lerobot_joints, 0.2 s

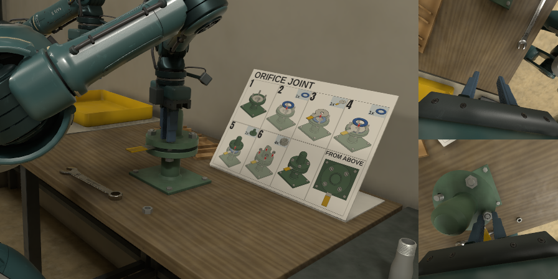R joints 122 5 -112 96 -59 71 70, 385 43 129, 1 -1 -100, 18 -98 1, 18. L joints 125 86 -86 132 -60 115 -8, 256 332 222, 0 0 -100, -88 -48 0, 40. Torso joints 291. Base. Camera 53 -894 412, 41 87 -28, 91 -40 8
{"right_j1.pos": 122.3, "right_j2.pos": 4.6, "right_j3.pos": -111.6, "right_j4.pos": 96.2, "right_j5.pos": -58.5, "right_j6.pos": 71.1, "right_j7.pos": 69.7, "right_grip.pos": 17, "left_j1.pos": 125.1, "left_j2.pos": 85.9, "left_j3.pos": -86.4, "left_j4.pos": 132.4, "left_j5.pos": -60.0, "left_j6.pos": 115.4, "left_j7.pos": -8.0, "left_grip.pos": 36, "t1.pos": 291.3, "forward.pos": 0.0, "left.pos": 0.0, "turn_left.pos": 0.0}

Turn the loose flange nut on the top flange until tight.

{"right_j1.pos": 120.1, "right_j2.pos": 5.4, "right_j3.pos": -109.1, "right_j4.pos": 96.2, "right_j5.pos": -61.6, "right_j6.pos": 73.7, "right_j7.pos": 53.8, "right_grip.pos": 30, "left_j1.pos": 125.1, "left_j2.pos": 86.0, "left_j3.pos": -86.4, "left_j4.pos": 132.4, "left_j5.pos": -60.1, "left_j6.pos": 115.4, "left_j7.pos": -8.1, "left_grip.pos": 37, "t1.pos": 291.4, "forward.pos": -0.1, "left.pos": 0.1, "turn_left.pos": 0.0}
